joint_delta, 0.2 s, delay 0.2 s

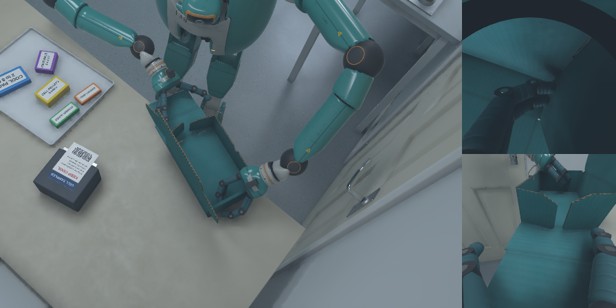R joints 46 43 -72 123 -6 -29 144, 366 74 866, 45 83 -33, 88 -46 4, 126, tips 0 -88 136, 12 82 144, -12 86 138. L joints 101 67 -132 85 44 25 -17, 590 260 881, 51 -61 -61, 58 76 -29, 16, tips 0 44 145, 12 14 128, -12 9 134. Torso joints 474. Base. Camera 992 248 1963, -45 0 -89, -34 93 17

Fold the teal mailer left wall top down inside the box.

R502499502499506499504500t500500501i500500500m500500501 L460494529470511528482484t500500500i500508493m500503498 T499
